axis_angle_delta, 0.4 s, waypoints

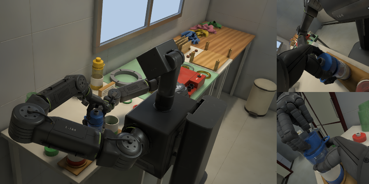R 348 -4 924, -63 71 -31, 75 67 0, 61, tips 13 4 105, 20 77 106, 5 77 105, -8 36 47, -18 35 43. L 344 2 988, 1 1 -100, 39 92 1, 54, tips 14 -6 105, 20 -73 105, 5 -73 105, -8 -34 48, -18 -33 44. Base. Camera -254 817 1736, 39 -77 -51, -85 -52 13

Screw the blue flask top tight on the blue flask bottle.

right position: 0.0 0.0 0.0; rotation: 0.67 -0.11 0.73 0.2; gripper: 4.6; thumb: 0.0 3.1 -0.5; index: -0.1 -1.7 0.0; middle: 0.0 -1.5 -0.2; ring: 0.0 0.0 0.0; little: 0.0 0.0 0.0
left position: -0.1 -0.1 -0.1; rotation: -0.01 0.04 -1.00 22.9; gripper: 5.6; thumb: 0.0 0.1 0.0; index: 0.0 -0.1 0.0; middle: 0.0 -0.1 0.0; ring: 0.0 0.0 0.1; little: 0.0 0.0 0.0
base: 0.0 0.0 0.0
